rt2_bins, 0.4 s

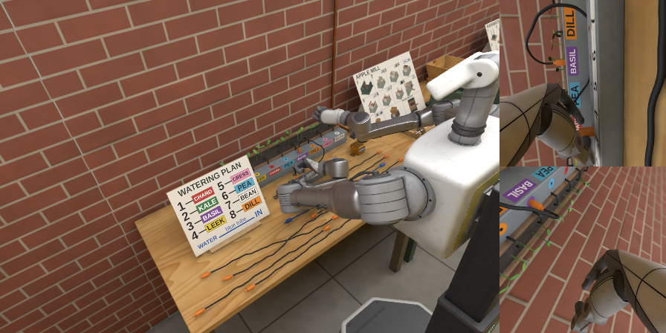R 777 -234 260, 90 -43 -10, 44 89 9, 11, tips 17 31 122, 18 71 123, 7 47 80, -11 44 71. L 678 23 49, 42 72 -55, -90 41 -14, 12, tips 16 -30 122, 18 -69 123, 7 -47 75, -11 -44 70. Base. Camera -228 740 1003, 70 -38 -60, -55 -83 -12

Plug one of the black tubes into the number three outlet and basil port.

0 128 122 129 130 130 123 218 128 126 128 128 130 128 128 128 128 128 128 128 124 121 132 128 128 128 226 128 128 128 128 130 128 128 128 131 128 128 128 128 128 128
